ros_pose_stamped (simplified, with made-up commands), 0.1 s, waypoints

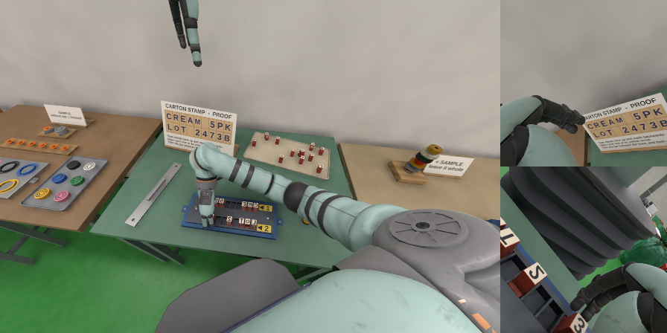R 347 -14 42, 0 3 -100, -90 43 2, 25, tips 12 20 104, 20 58 105, 5 58 105. L 462 -73 470, 0 0 -100, -100 0 0, 81, tips 13 10 103, 20 -89 104, 5 -89 105. Base. Head -23 47. Camera 104 -32 570, 58 -27 -77, -39 -92 3
right_pose: {position: {x: 0.3467, y: -0.0137, z: 0.0420}, orientation: {x: -0.533, y: 0.846, z: 0.014, w: 0.006}}
right_gripper: {position: 0.0252}
right_thumb: {thumb_x: 0.0121, thumb_y: 0.0203, thumb_z: 0.1045}
right_index: {index_x: 0.0204, index_y: 0.0584, index_z: 0.1055}
right_middle: {middle_x: 0.0050, middle_y: 0.0579, middle_z: 0.1055}
left_pose: {position: {x: 0.4620, y: -0.0726, z: 0.4704}, orientation: {x: -0.707, y: 0.707, z: -0.001, w: 0.002}}
left_gripper: {position: 0.0806}
left_thumb: {thumb_x: 0.0127, thumb_y: 0.0104, thumb_z: 0.1033}
left_index: {index_x: 0.0199, index_y: -0.0889, index_z: 0.1043}
left_middle: {middle_x: 0.0053, middle_y: -0.0895, middle_z: 0.1053}
base: {forward: 0.0000, left: 0.0000, turn_left: 0.000}
head: {pan: -0.399, tilt: 0.816}

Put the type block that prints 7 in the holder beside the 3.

right_pose: {position: {x: 0.3467, y: -0.0137, z: 0.0570}, orientation: {x: -0.533, y: 0.846, z: 0.014, w: 0.006}}
right_gripper: {position: 0.0263}
right_thumb: {thumb_x: 0.0123, thumb_y: 0.0199, thumb_z: 0.1045}
right_index: {index_x: 0.0204, index_y: 0.0590, index_z: 0.1054}
right_middle: {middle_x: 0.0050, middle_y: 0.0584, middle_z: 0.1055}
left_pose: {position: {x: 0.4622, y: -0.0725, z: 0.4707}, orientation: {x: -0.707, y: 0.707, z: 0.000, w: 0.000}}
left_index: {index_x: 0.0200, index_y: -0.0890, index_z: 0.1043}
left_middle: {middle_x: 0.0054, middle_y: -0.0895, middle_z: 0.1053}
base: {forward: -0.0004, left: -0.0006, turn_left: 0.001}
